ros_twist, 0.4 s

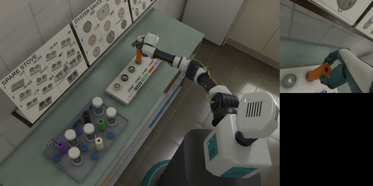R 376 -760 178, 1 0 -100, 39 -92 0, 31, tips 15 25 124, 24 70 125, 6 71 125, -10 42 56, -22 42 51. Base. Camera 437 354 1485, -5 -51 -86, -100 -3 8

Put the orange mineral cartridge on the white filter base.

twist: {linear: {x: -0.002, y: 0.000, z: -0.049}, angular: {x: 0.00, y: 0.00, z: 0.00}}
gripper: {position: 0.017}
thumb: {thumb_x: 0.000, thumb_y: 0.000, thumb_z: 0.000}
index: {index_x: 0.000, index_y: 0.000, index_z: 0.000}
middle: {middle_x: 0.000, middle_y: 0.000, middle_z: 0.000}
ring: {ring_x: 0.000, ring_y: 0.000, ring_z: 0.000}
little: {little_x: 0.000, little_y: 0.000, little_z: 0.000}
cmd_vel: {linear: {x: 0.000, y: 0.000}, angular: {z: 0.000}}
